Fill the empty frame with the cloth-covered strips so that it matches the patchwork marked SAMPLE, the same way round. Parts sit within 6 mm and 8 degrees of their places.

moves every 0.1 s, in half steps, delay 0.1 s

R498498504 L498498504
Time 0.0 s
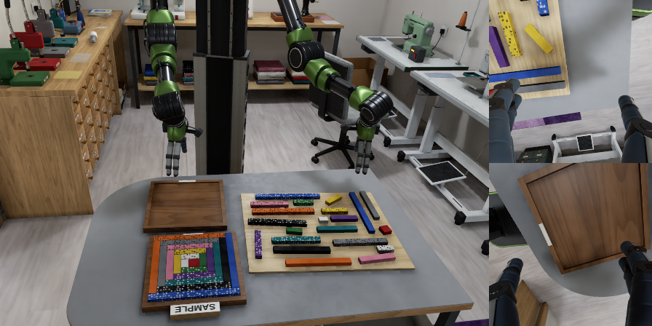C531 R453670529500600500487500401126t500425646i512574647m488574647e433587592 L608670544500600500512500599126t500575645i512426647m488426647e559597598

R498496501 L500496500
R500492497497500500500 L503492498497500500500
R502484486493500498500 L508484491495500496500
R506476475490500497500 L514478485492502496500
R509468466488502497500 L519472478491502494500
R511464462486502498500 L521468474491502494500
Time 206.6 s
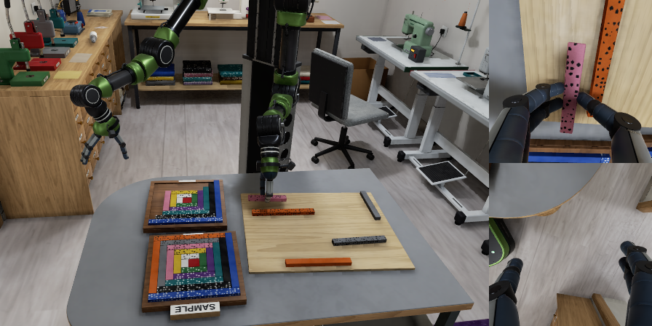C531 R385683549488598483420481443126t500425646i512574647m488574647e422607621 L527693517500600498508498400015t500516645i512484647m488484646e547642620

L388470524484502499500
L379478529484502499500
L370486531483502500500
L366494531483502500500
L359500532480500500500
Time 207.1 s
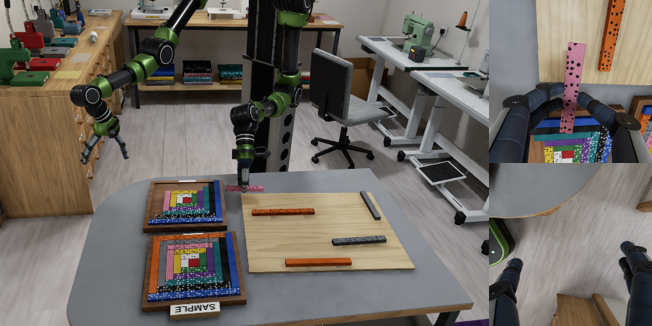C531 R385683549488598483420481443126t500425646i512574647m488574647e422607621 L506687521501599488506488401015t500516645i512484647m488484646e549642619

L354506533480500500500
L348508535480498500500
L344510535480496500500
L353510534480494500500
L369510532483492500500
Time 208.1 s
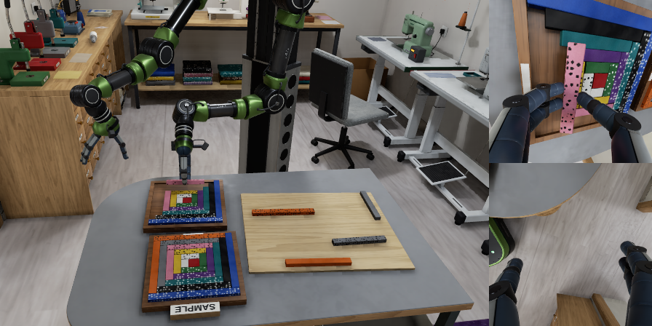C531 R384683550488598483420481443126t500425646i512574647m488574647e422607621 L457690531504594466510466407015t500516645i512484647m488484646e531641604

hold
hold
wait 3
L502500499
hold
hold
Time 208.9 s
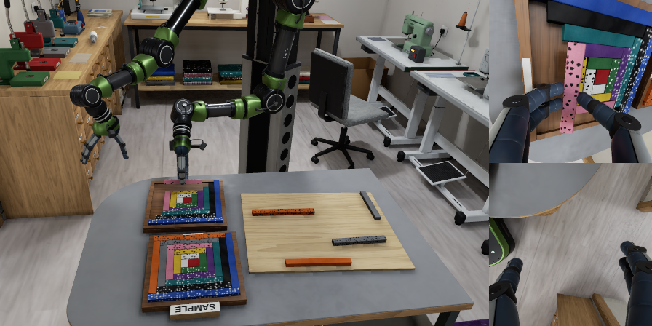C531 R384683550488598483420481443126t500425646i512574647m488574647e422607621 L456690531504594466510466407015t500516645i512484647m488484646e530641604

L501498502498498501500
hold
hold
L501514504499498498500
L499530508500496497500
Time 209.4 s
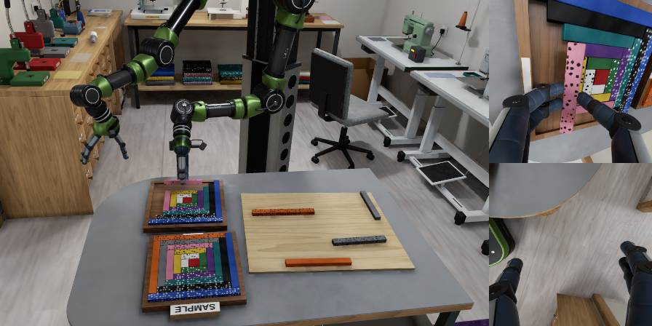C531 R384683550488598483420481443126t500425646i512574647m488574647e422607621 L456690531504594465511465407015t500516645i512484647m488484646e530641604

L499538508
L499534506
L505522496
L510510490
hold
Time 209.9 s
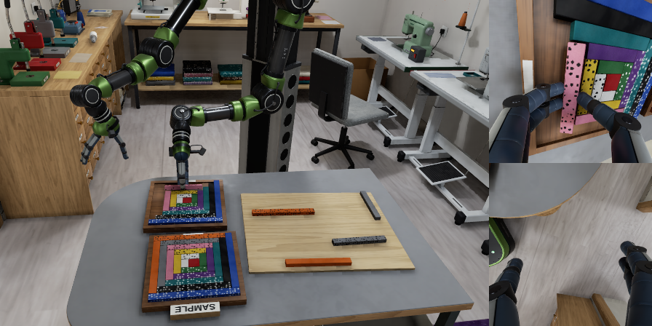C531 R384683549488598483420481443126t500425646i512574647m488574647e422607621 L456697532506594466512465407015t500516645i512484647m488484646e529641603

hold
L503498500
L501498504
hold
hold
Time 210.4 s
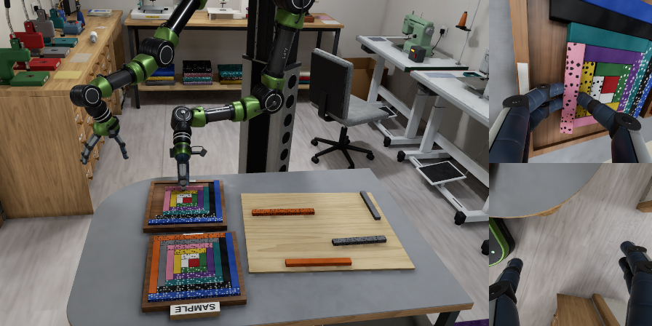C531 R384683550488598483420481443126t500425646i512574647m488574647e422607621 L456697531505594466512465407015t500516645i512484647m488484646e529641603

hold
Lt500495498i500506498m500505498
Lt500498499i500502499m500502499
Lt500501500i500499500m500499500
Lt500502500i500498500m500498500
Lt500503500i500497500m500497500
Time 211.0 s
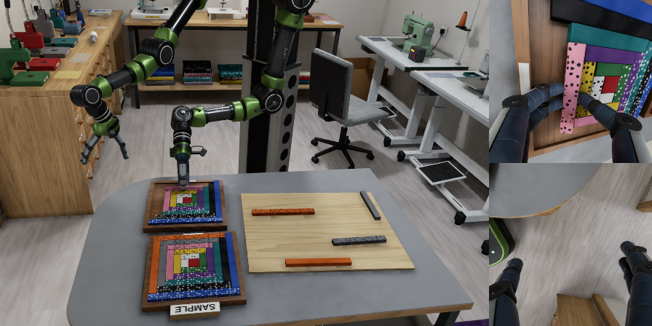C531 R384683550488598483420481443126t500425646i512574647m488574647e422607621 L456697531505594466512465407018t500518645i512483647m488483646e529641603

hold
Li500497500
Lt500501500
hold
L500492503t500501501
L501482502
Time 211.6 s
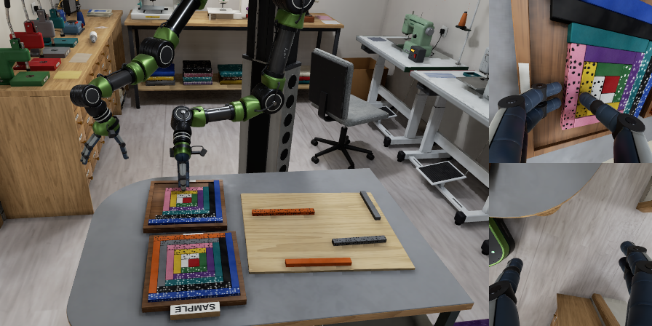C531 R384683550488598483420481443126t500425646i512574647m488574647e422607621 L456697531505594466512465407024t500521645i512480647m488480646e529641603

L510468497500498500500
L524460492500494500500m500499501
L549456478503488500500
L576460468504480502500
L609464455507472502500
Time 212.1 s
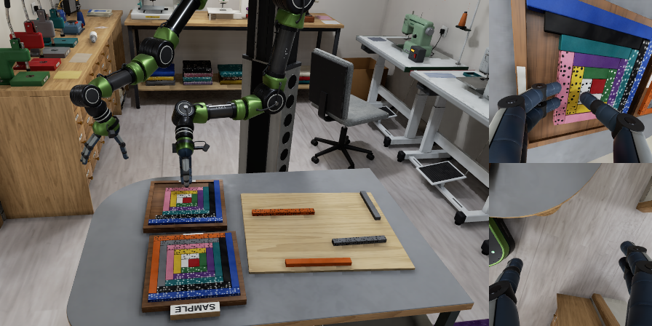C531 R384683550488598483420481443126t500425646i512574647m488574647e422607621 L460690529506594467516466407025t500521646i512479647m488479647e531641604

L636470447508466501500
L656478445510460503500
L669486445510456503500
L677492449508452504500
L679494455508450504500
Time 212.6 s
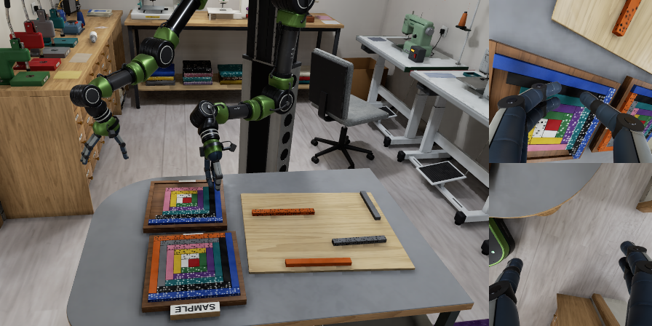C531 R385683549488598483420481443126t500425646i512574647m488574647e422607621 L488686519511596475539473412025t500521646i512479647m488479647e539642606

L681496461508448504500
L683498467509448506500
L686498474508448507500
L687498479508448507500
L686498487505448506500
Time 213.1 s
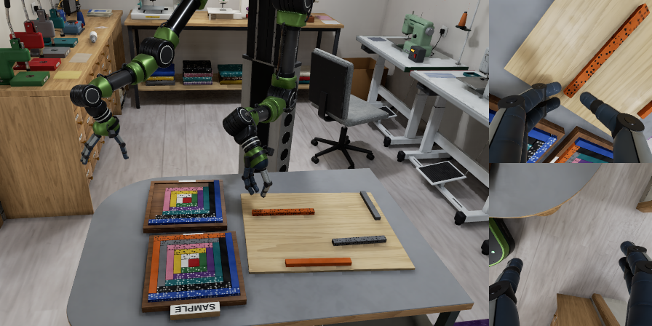C531 R384683549488598483420481443126t500425646i512574647m488574647e422607621 L524685511513598486568480430025t500521646i512479647m488479647e543642608

L685498493505448506500
L683498500505448506500
L685498506506448508500
L684502511504448509500
L684506518503448508500
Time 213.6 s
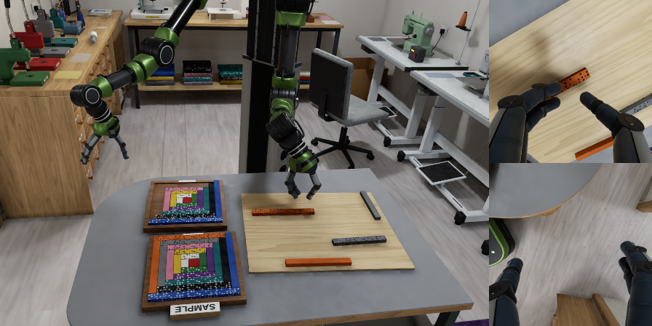C531 R385683549488598483420481443126t500425646i512574647m488574647e422607621 L560685510511599495590488457025t500521646i512479647m488479647e544642607

L685510526503448508500
L684516531502450509500
L682520538502452509500
L674522541502456509500
L653522543500460507500
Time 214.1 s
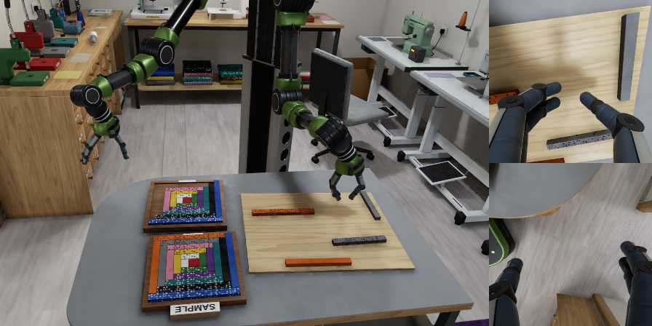C531 R385683549488598483420481443126t500425646i512574647m488574647e422607621 L596689515504600499599496490025t500521646i512479647m488479647e547642600

L627520539499468506500
L593516530500476503500
L562512523500484503500
L534506515
L516502508
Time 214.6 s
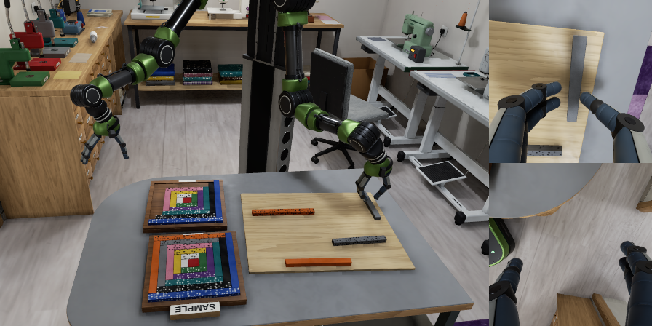C531 R385683549488598483420481443126t500425646i512574647m488574647e422607621 L618692521500600500600500509025t500521646i512479647m488479647e554640594

hold
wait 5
L498498504
hold
hold
hold
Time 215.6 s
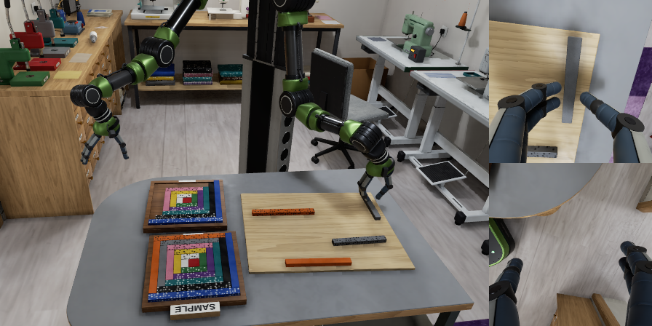C531 R385683549488598483420481443126t500425646i512574647m488574647e422607621 L619693522500600500600500510025t500521646i512479647m488479647e555640593

L500510503
L500522500
L500532500
L500534500
L500528503
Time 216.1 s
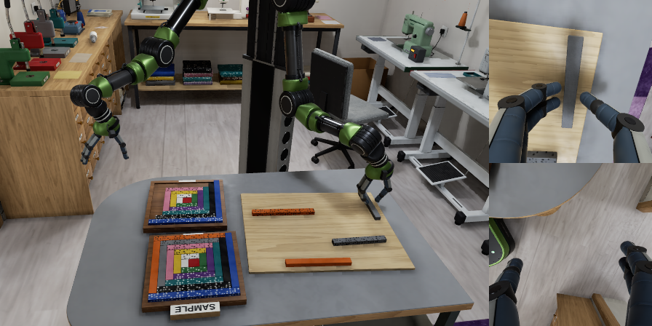C531 R385683549488598483420481443126t500425646i512574647m488574647e422607621 L619696522500600500600500510025t500521646i512479647m488479647e555640593

L500522503
L500512503
L500506503500498500500
hold
hold
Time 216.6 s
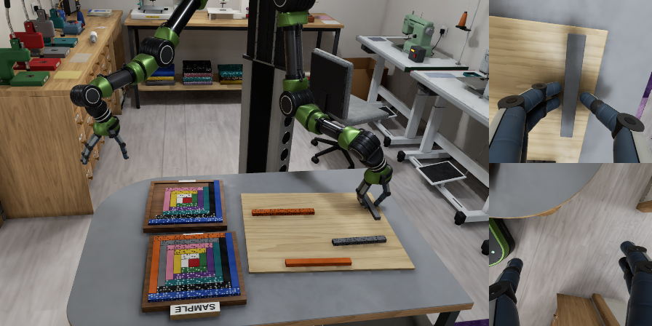C531 R385683549488598483420481443126t500425646i512574647m488574647e422607621 L619700522500600500599500510025t500521646i512479647m488479647e555640593

hold
Lt500495500i500505500m500505500
Lt500494500m500506500
Lt500494500i500505500m500506500
Lt500494500i500506500m500506500
Lt500497499i500502499m500503499
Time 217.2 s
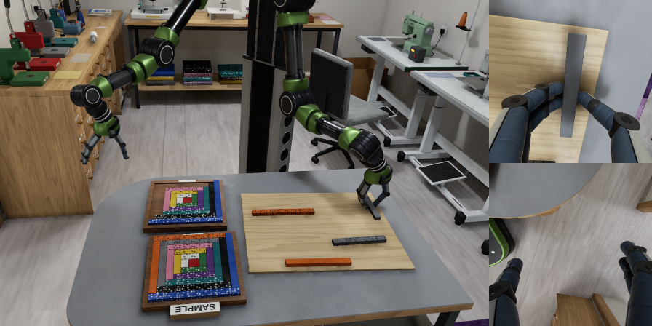C531 R385683549488598483420481443126t500425646i512574647m488574647e422607621 L619700522500600500599500511017t500517647i512483647m488483648e555640593

Lt500494497i500504498m500505497
Lt500491495i500507497m500508496
Lt500490496
hold
L500496503
L500492503
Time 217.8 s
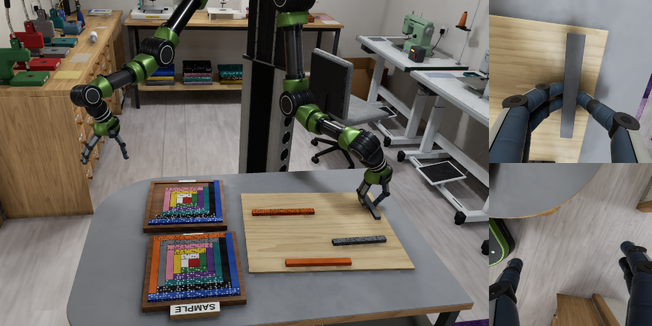C531 R385683549488598483420481443126t500425646i512574647m488574647e422607621 L619700522500600500599500511015t500516645i512484647m488484647e555640593

L500488503
L497480502
L488468501500494500500
L477456500500488500500
L455448494497476500500
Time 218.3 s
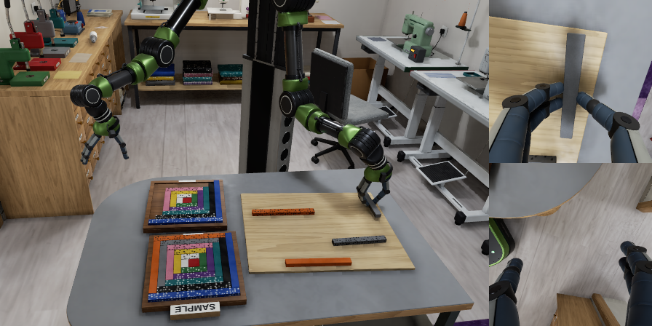C531 R385683549488598483420481443126t500425646i512574647m488574647e422607621 L618697522500600500599500512015t500516645i512484647m488484647e555640593

L429450486493464500500
L400456470486452501500
L376464456477442502500
L361474439469438506500
L351480429462438509500
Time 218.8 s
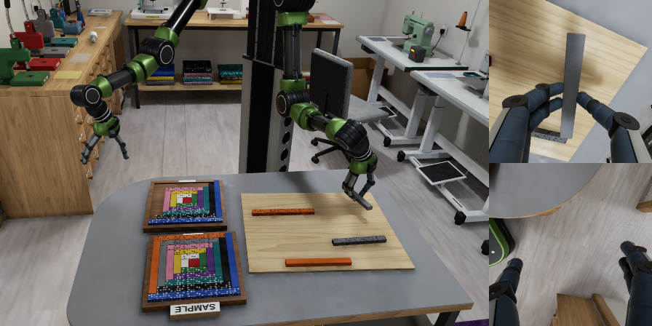C531 R385683549488598483420481443126t500425646i512574647m488574647e422607621 L601688516501600491592503539015t500516645i512484647m488484647e552640593

L345488424456440515500
L342492427456440521500
L337496433456438528500
L332498444461434535500
L325500457467430543500
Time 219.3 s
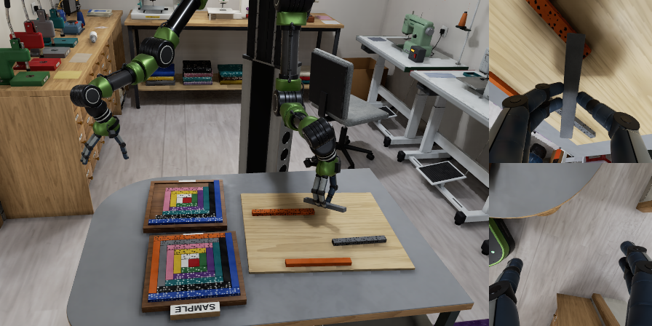C531 R385683549488598483420481443126t500425646i512574647m488574647e422607621 L570686501500593463567528569015t500516645i512484647m488484647e547641594

L321500470473428548500
L320498484480424550500
L318498495489422551500
L318496505497420552500
L317496513505420549500
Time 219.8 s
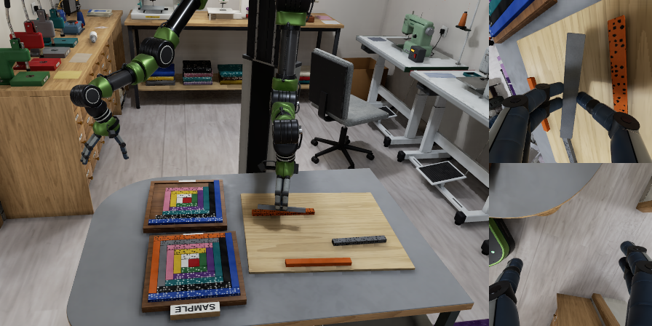C531 R385683549488598483420481443126t500425646i512574647m488574647e422607621 L535686494497585447514553584015t500516645i512484647m488484647e543641595

L318498528514420545500
L319500539520420540500
L323504554527420529500
L327506563533418520500
L326508569534416509500
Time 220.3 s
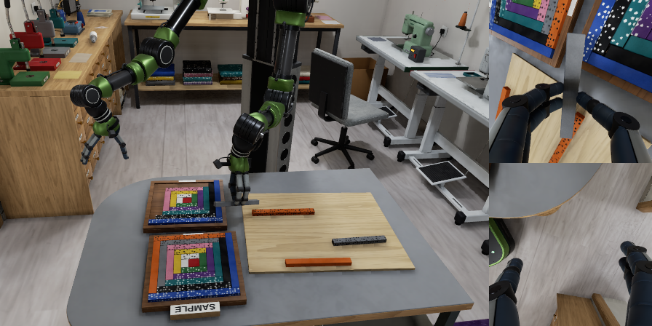C531 R385683549488598483420481443126t500425646i512574647m488574647e422607621 L500686500503589455455541579015t500516645i512484647m488484647e538640592

L324508566536410501500
L322510557530406493500
L323512544523402488500
L325512527513400488500
L331512515507402490500
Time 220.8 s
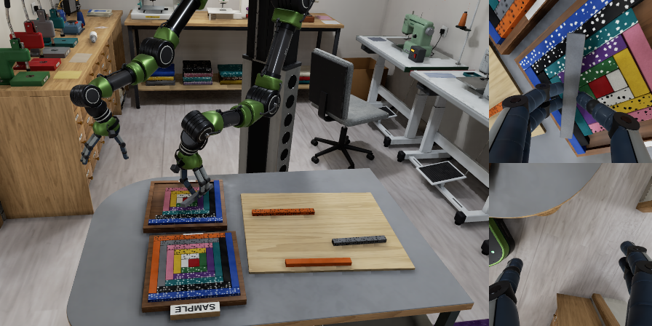C531 R385683549488598483420481443126t500425646i512574647m488574647e422607621 L467689511526595483416531544015t500516645i512484647m488484647e523636583

L349510506502412493500
L373510501499424496500t500492497i500508497
L406508498499444498500
L436504498497460500500
hold
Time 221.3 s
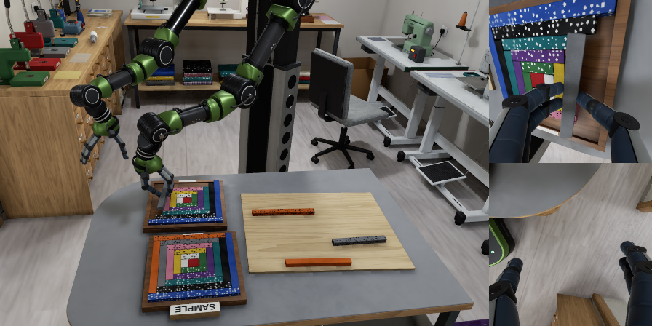C531 R384683549488598483420481443126t500425646i512574647m488574647e422607621 L441691513536593502407536496015t500516645i512484646m488484647e502623571

L486500501498490501500
hold
L498498501
hold
hold
L498510501
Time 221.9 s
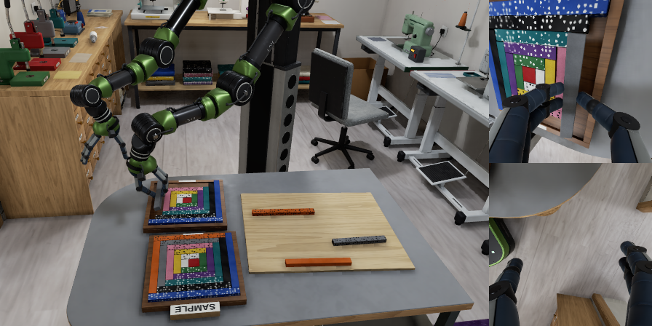C531 R384683549488598483420481443126t500425646i512574647m488574647e422607621 L438692512535593504407536490015t500516645i512484646m488484647e498619569

L498520501497498500500
L498528501
L501526502
L508518497
L514510495
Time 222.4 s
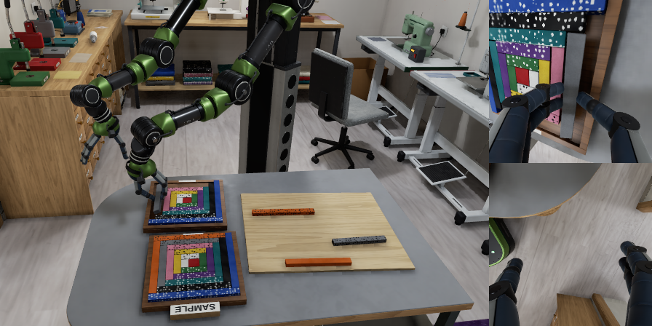C531 R384683549488598483420481443126t500425646i512574647m488574647e422607621 L437695512536593503407536488015t500516645i512484646m488484647e497618569

L514502495
hold
L504498502
L500498503
hold
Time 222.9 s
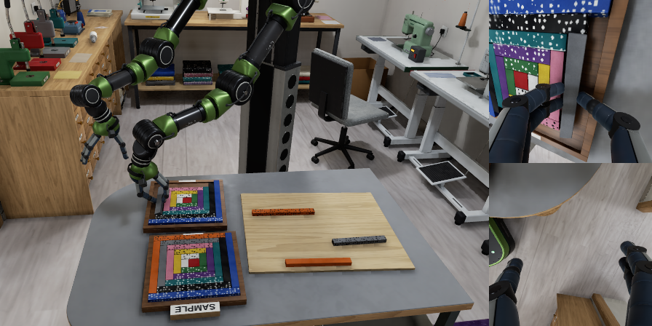C531 R384683550488598483420481443126t500425646i512574647m488574647e422607621 L438697511535593503407536488015t500516645i512484646m488484646e498619569

hold
L500498503
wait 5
L504498502
hold
hold
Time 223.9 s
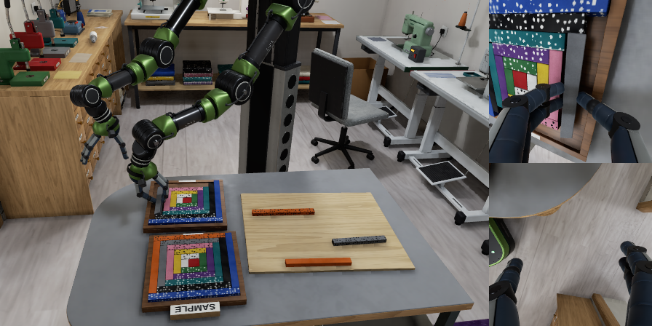C531 R384683549488598483420481443126t500425646i512574647m488574647e422607621 L438697511536593503407536488015t500516645i512484646m488484646e497618568

L502496503
hold
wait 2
Lt500496499i500504499m500503499
Lt500499500i500501500m500501500
Lt500502500i500498500m500498500
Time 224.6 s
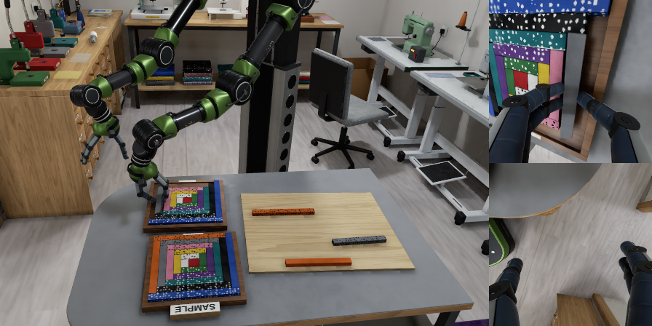C531 R384683549488598483420481443126t500425646i512574647m488574647e422607621 L438697512536593503407536488016t500517646i512484646m488484647e498619569

Lt500503500i500497500m500497500
Lt500503500i500496500m500496500
Lt500502500
Lt500502500
hold
L502494503t500502500
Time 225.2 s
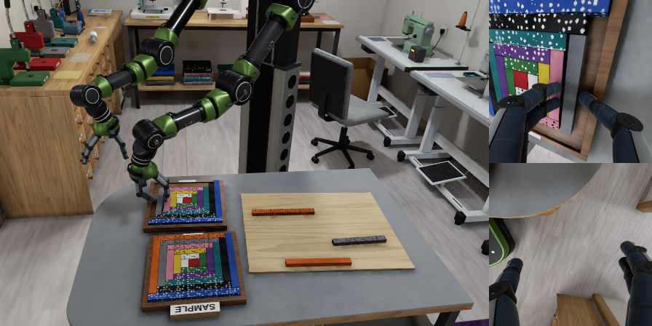C531 R384683549488598483420481443126t500425646i512574647m488574647e422607621 L438697512536593503407536488023t500520646i512480647m488480647e498619569

L502488503
L508476501500498500500
L516464498500496500500
L537456492500492503500
L563456487500486503500
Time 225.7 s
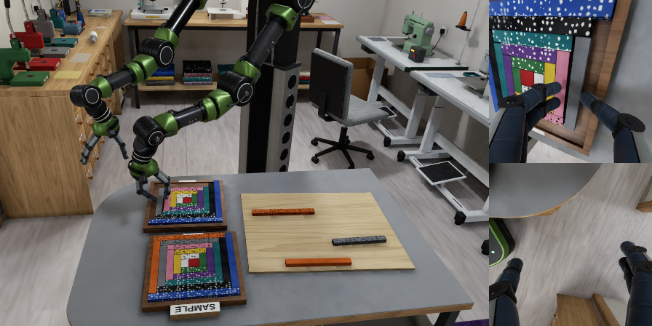C531 R384683549488598483420481443126t500425646i512574647m488574647e422607621 L439693511535593504407535487025t500522646i512479647m488480647e499620569

L598460481499476506500
L628466473499468508500
L653476467497460510500
L669482465497456510500
L678488463496452508500
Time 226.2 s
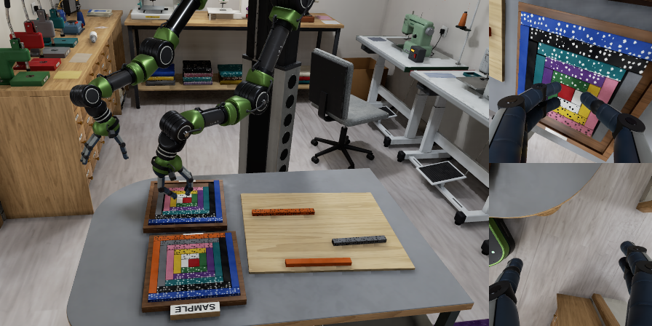C531 R384683549488598483420481443126t500425646i512574647m488574647e422607621 L461686506529595509410530470025t500522646i512479647m488480647e513629574

L679492462496450508500
L679496462494448509500
L678498463493446508500
L679498465493446508500
L679498465492444506500
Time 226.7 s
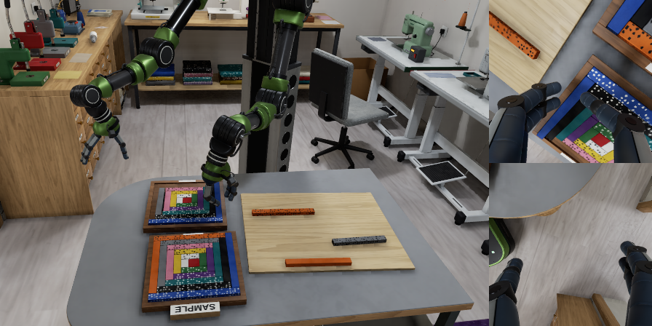C531 R385683549488598483420481443126t500425646i512574647m488574647e422607621 L496685498518597514424523439025t500522646i512479647m488480647e531636580

L681498464492444506500
L679500465491444504500
L681498464489444506500
L679498465488444504500
L679500465488446504500
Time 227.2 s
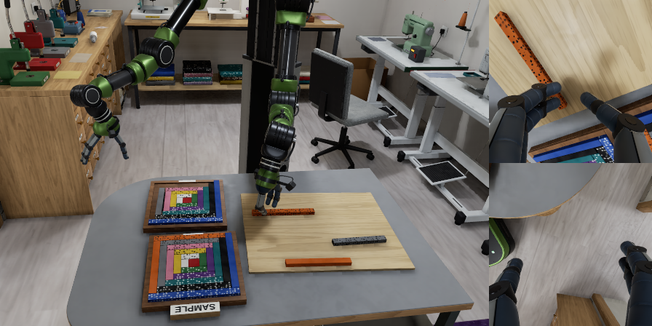C531 R385683549488598483420481443126t500425646i512574647m488574647e422607621 L531686491507599514452515414025t500522646i512479647m488480647e541638584

L678502463490446503500
L678506463488448501500
L678512463488448501500
L676516464487450500500
L672520465489454498500
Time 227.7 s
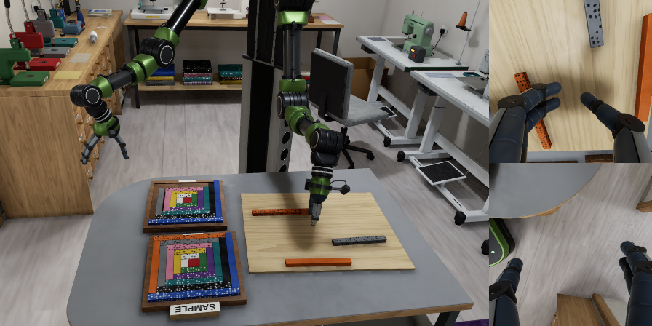C531 R385683549488598483420481443126t500425646i512574647m488574647e422607621 L566687483500600508486508401025t500522646i512479647m488480647e550637581

L658520471489458498500
L636520475490466497500
L607518479492472499500
L576514485493482498500
L547508492496488498500
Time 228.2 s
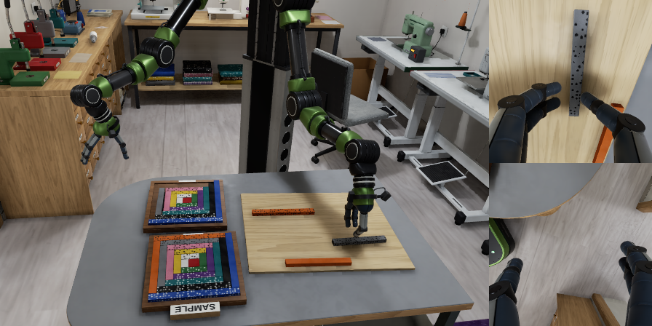C531 R385683549488598483420481443126t500425646i512574647m488574647e422607621 L594692477499600502512502401025t500522646i512479647m488480647e559634574

hold
hold
hold
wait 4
L498498501
hold
